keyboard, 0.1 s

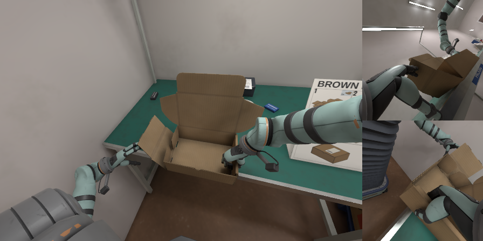R 144 497 249, 21 98 -4, -95 22 21, 4, tips 14 33 103, 17 49 103, 4 49 101. L -215 476 307, 79 50 36, -45 87 -21, 81, tips 13 11 103, 21 -109 93, 3 -102 103. Base. Head 34 35. Camera 1312, -7 69 72, 99 11 0

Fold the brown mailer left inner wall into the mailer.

R> x4 thumb -1 0 0 L> d21 r9 s4 e5 index 0 5 1 middle 0 1 0
